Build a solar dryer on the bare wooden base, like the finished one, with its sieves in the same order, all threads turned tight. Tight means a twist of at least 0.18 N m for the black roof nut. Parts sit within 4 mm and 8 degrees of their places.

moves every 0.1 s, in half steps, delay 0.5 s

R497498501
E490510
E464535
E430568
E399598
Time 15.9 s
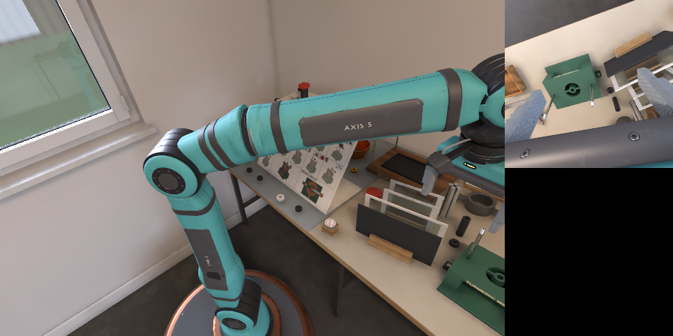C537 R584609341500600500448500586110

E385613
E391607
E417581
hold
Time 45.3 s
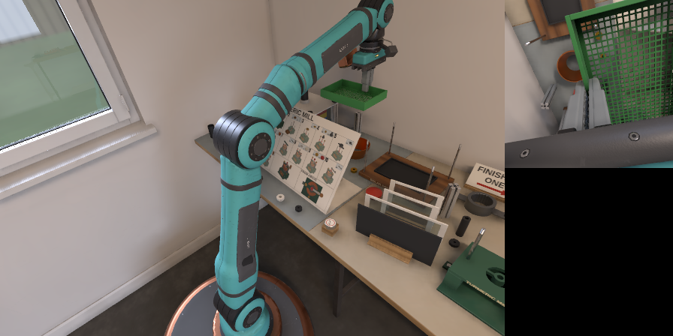C537 R590608474500600500419500441003

R599590458
R576600466
R556608474
R536610484
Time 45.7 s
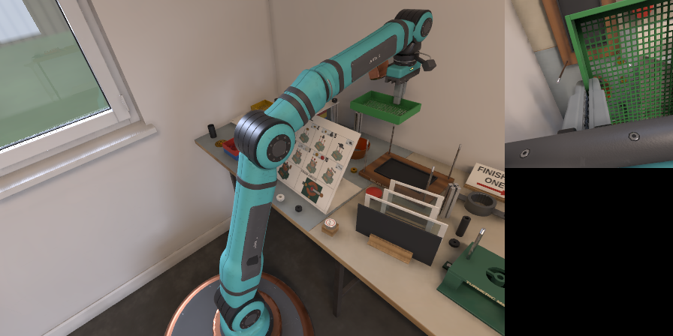C537 R614619464500600500419500442003

R520610490
R508608496
R501600498
R498578499
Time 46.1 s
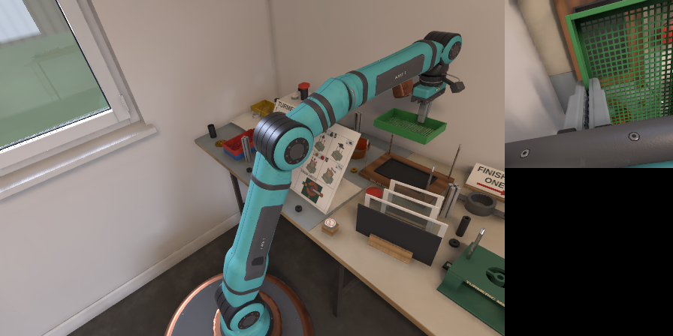C537 R629637457500600500419500442003

R497554500
R497526500
hold
hold
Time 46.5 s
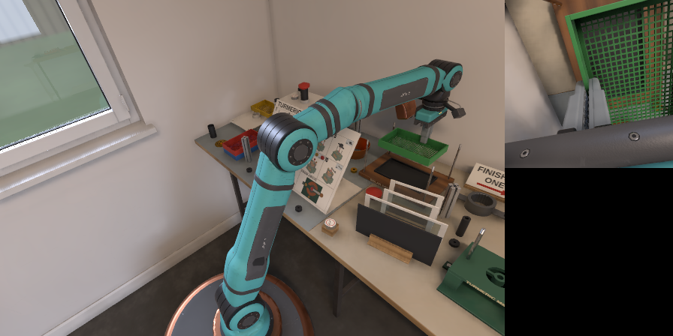C537 R632657456500600499419500442003

hold
hold
hold
hold
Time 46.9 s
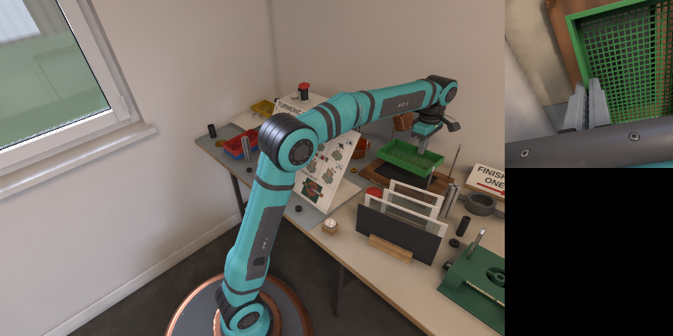C537 R632664456500600499419500442003

R497496500
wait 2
R497510500
R494524501500498503500
R494548501499498504500
R494562501498500506500
R494560501
R494546501500500503500
R496530499
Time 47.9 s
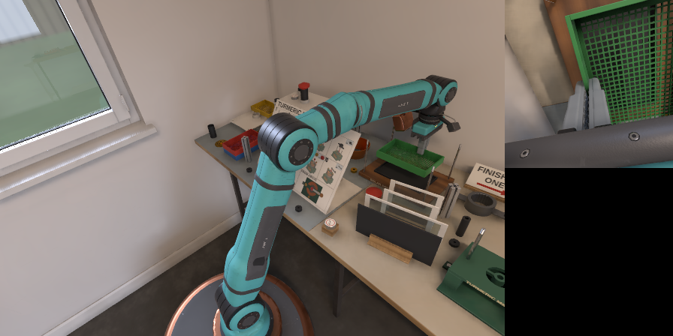C537 R632665456500600499419500442003

R498520499
R498510499
R500504500
R503500500
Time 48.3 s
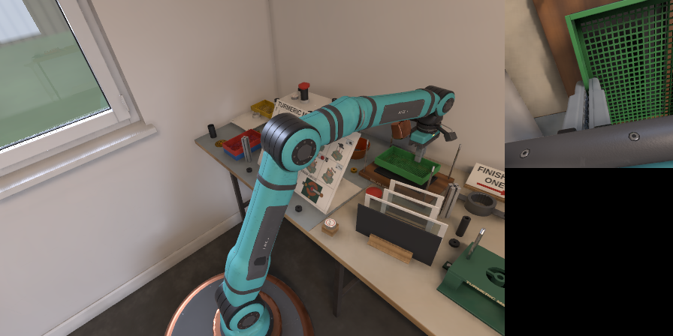C537 R631675457497600499419497441003

R507498498
R507498498500500497500
R501500498501500496500
R497502500499500494500
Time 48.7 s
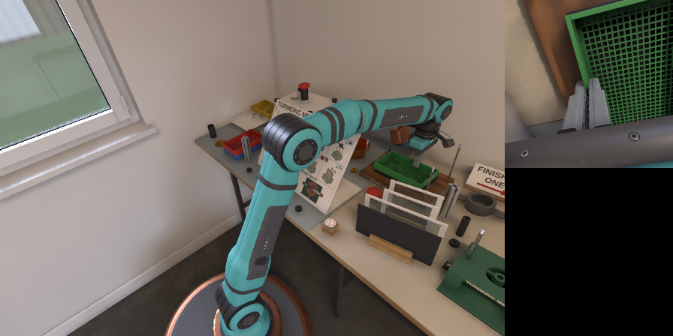C537 R631679457497600499419497441003

R494504501501500496500
hold
hold
hold
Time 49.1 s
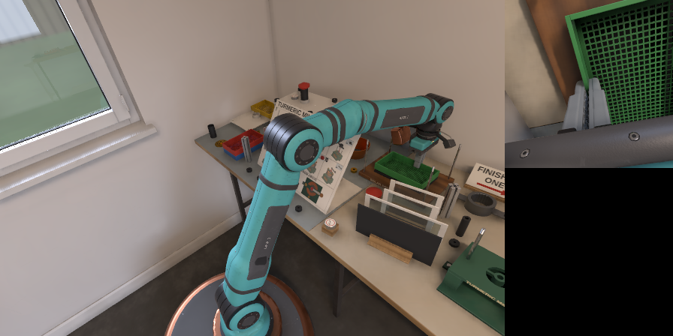C537 R632680456498600499419498441003

hold
R498498499500500500521
hold
hold
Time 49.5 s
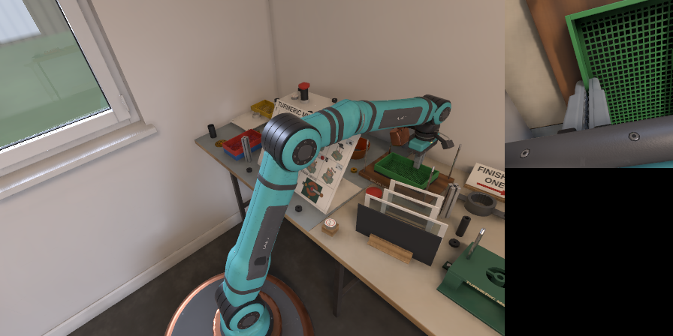C537 R632680457500600500419500441003

hold
hold
hold
R498484499
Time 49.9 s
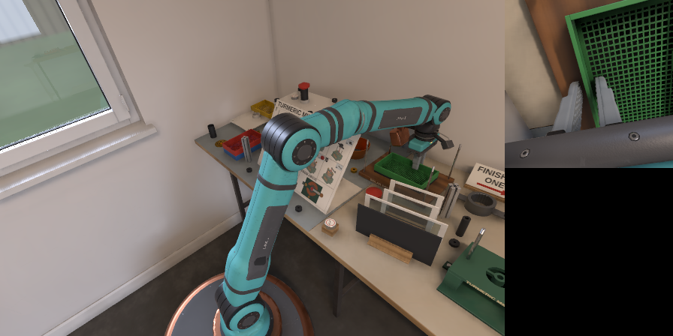C537 R632681457500600499419500441024

R497468500
R497440500
R493418503
R484396505
R470384510500502500500
R450382521500508500500
R432388530500514500500
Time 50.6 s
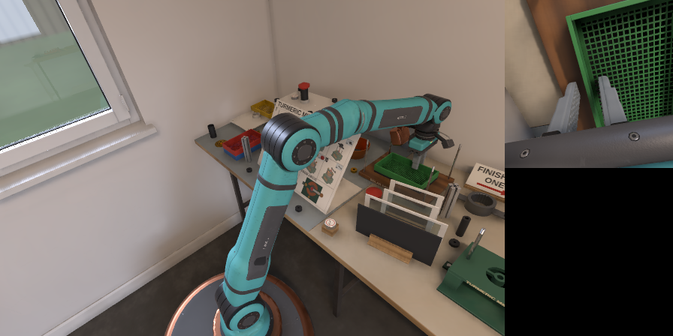C537 R632678457500600499419500441024

R410400542500520500500
R392412550500526500500
R381424555500530500500
R374430555500532500500
